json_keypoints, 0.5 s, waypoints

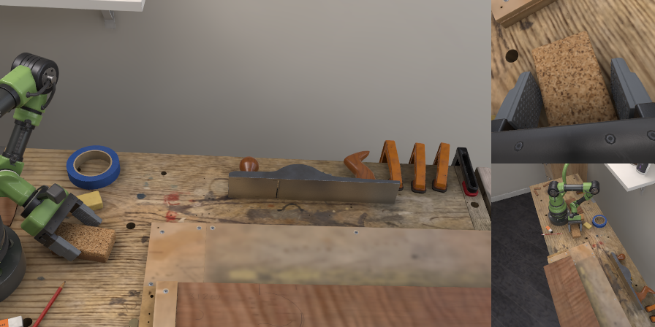R 180 -83 931, 37 -72 -58, -89 -45 -1, 72. Camera -149 -812 1868, 52 49 -70, 72 -70 4
{"arm": {"points": [135.2, 3.9, 1001.0, 220.6, -62.0, 931.2, 138.6, -103.4, 930.5]}}

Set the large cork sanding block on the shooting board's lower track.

{"arm": {"points": [153.1, -5.1, 1014.1, 227.5, -77.4, 944.0, 163.0, -108.0, 943.5]}}
